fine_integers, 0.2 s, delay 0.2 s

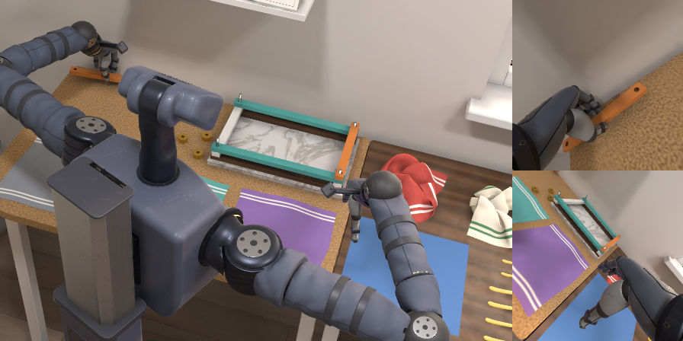R 405 -245 932, 0 0 -100, 74 67 0, 96, tips 15 -12 123, 21 106 124, 4 106 125, -13 107 122, -28 104 102. L 485 635 817, 0 0 -100, -91 -41 0, 16, tips 17 -31 124, 21 -62 126, 5 -61 125, -12 -60 122, -27 -58 109. Base. Camera -675 -733 2144, 59 42 -69, 63 -77 8
40537,-24455,93179,-12810,-28675,13,9600,1495,-1204,12306,2110,10565,12424,396,10632,12533,-1253,10668,12163,-2815,10435,10223,48457,63491,81743,26340,-17115,45,1599,1666,-3075,12412,2127,-6215,12563,458,-6133,12521,-1238,-5982,12167,-2749,-5839,10876,0,0,0

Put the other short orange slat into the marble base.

40515,-24469,93183,-12811,-28677,7,9600,1492,-1200,12307,2112,10562,12425,393,10631,12533,-1256,10666,12164,-2816,10434,10224,48027,61862,87688,26007,-17636,78,94,1804,-6073,11159,2024,-4409,11867,407,-5388,12241,-1195,-5531,11999,-2743,-5835,10877,1,2,0
